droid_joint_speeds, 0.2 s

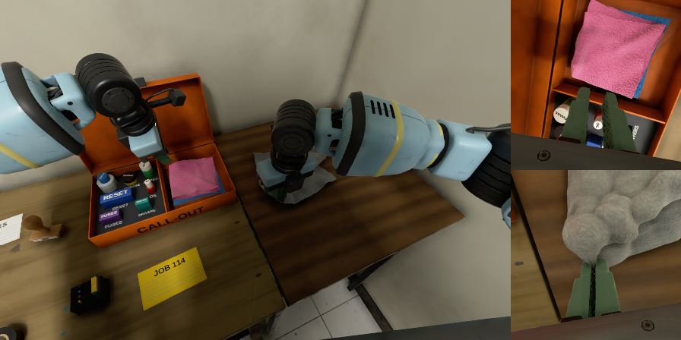R joints 105 29 -86 102 76 -88 53, 498 -98 864, 7 2 -100, 33 -94 1, 2. L joints 109 36 -79 96 73 -86 -15, 586 165 934, 26 -6 -96, -93 -29 -24, 15. Torso joints 406. Base. Head -6 49. Camera 192 -8 1308, 66 -7 -75, -10 -100 0

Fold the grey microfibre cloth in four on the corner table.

[-0.05, 0.09, 0.01, 0.37, 0.12, -0.17, 0.20, 0.97, 0.00, 0.00, 0.00, 0.00, 0.00, 0.00, 0.00, 0.86, -0.001, 0.000, 0.000, 0.00, 0.00, 0.00]
